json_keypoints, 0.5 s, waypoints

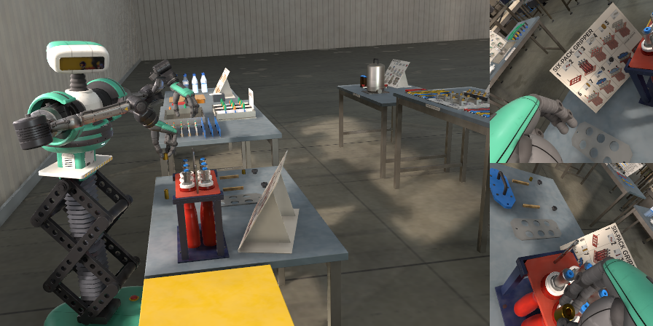R 429 -196 351, 0 0 -100, 57 82 0, 11, tips 15 32 124, 24 58 125, 6 57 125, -10 43 56, -22 42 51. L 397 197 419, 0 0 -100, -97 26 0, 58, tips 15 -10 124, 23 -83 126, 7 -83 125, -10 -41 66, -22 -39 59. Base. Camera 1014 -1834 799, -17 94 -28, 99 16 -5
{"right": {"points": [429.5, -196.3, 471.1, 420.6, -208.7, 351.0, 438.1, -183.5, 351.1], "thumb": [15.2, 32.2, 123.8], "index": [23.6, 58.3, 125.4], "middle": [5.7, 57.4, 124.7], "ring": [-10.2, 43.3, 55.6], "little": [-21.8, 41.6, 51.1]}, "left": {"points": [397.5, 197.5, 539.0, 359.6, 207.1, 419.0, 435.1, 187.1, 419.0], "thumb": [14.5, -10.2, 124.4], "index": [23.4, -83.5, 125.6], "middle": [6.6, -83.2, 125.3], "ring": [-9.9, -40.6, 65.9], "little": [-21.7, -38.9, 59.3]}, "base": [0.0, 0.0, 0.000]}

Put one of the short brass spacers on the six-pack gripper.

{"right": {"points": [549.4, -280.0, 496.8, 541.5, -286.1, 376.8, 557.9, -274.7, 376.8], "thumb": [17.1, 45.8, 119.8], "index": [22.0, 50.3, 122.5], "middle": [5.6, 51.8, 122.2], "ring": [-10.4, 43.7, 55.2], "little": [-21.0, 40.7, 52.1]}, "left": {"points": [397.7, 197.4, 539.3, 359.7, 207.0, 419.3, 435.3, 186.9, 419.3], "thumb": [14.6, -10.2, 124.4], "middle": [6.5, -83.3, 125.3], "ring": [-9.9, -40.7, 66.1], "little": [-21.4, -39.0, 58.9]}, "base": [0.0, -0.1, 0.000]}
